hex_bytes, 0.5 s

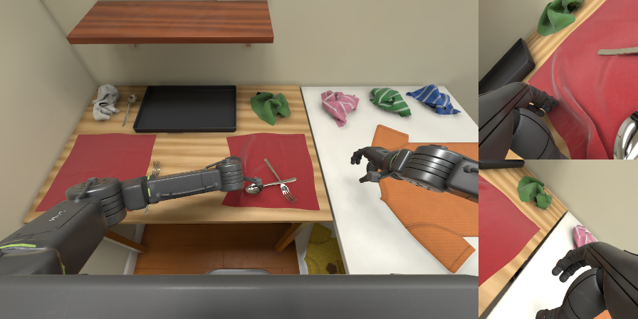R 339 502 286, 0 100 0, 0 0 100, 45, tips 13 10 105, 20 68 105, 5 68 105, -8 34 55, -18 33 50. L -12 642 347, 0 100 1, 0 1 -100, 81, tips 13 11 103, 18 -89 104, 3 -90 105, -10 -90 102, -24 -88 86. Base. Head 0 57. Camera 1504, 0 84 54, 100 0 0

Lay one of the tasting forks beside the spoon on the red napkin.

80080080080080080071D8008008008008008008008008008008008008008008007748017FD800800800000800800800800800800800800800800800800800800800800800800800800
